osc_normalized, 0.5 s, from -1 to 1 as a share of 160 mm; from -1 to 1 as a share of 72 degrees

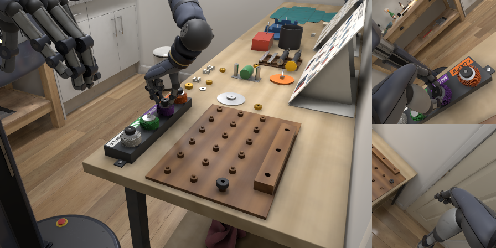R 439 -278 331, 0 0 -100, 100 0 0, 96, tips 15 -12 123, 21 106 124, 4 106 125, -13 107 122, -28 104 102. L 427 165 75, 0 0 -100, 97 -23 0, 22, tips 15 -28 124, 24 -64 125, 6 -66 125, -10 -43 56, -22 -42 51. Base. Camera 703 -587 472, -24 83 -51, 96 27 -1

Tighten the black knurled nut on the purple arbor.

[0.000, 0.000, 0.000, 0.000, 0.000, 0.000, -1.00, 0.000, 0.000, 0.000, 0.000, 0.000, 0.000, 0.000, 0.000, 0.000, 0.000, 0.000, 0.000, 0.000, 0.000, 0.000, 0.000, -0.006, 0.001, 0.000, -0.002, 0.805, 0.48, 0.000, 0.008, 0.001, 0.001, -0.008, 0.000, 0.000, 0.000, 0.000, 0.001, -0.005, 0.008, -0.004, -0.005, 0.008, 0.000, 0.000, 0.000]
